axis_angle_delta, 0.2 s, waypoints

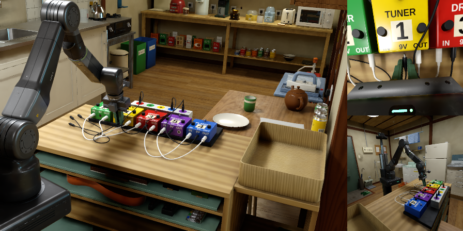R 651 108 50, 25 6 -97, 23 -97 0, 10. Base. Camera -536 -970 720, 77 52 -37, 57 -82 5

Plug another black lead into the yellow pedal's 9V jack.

position: 0.4 0.1 0.1; rotation: -0.96 -0.27 0.00 0.5; gripper: 0.0
base: 0.0 0.0 0.0
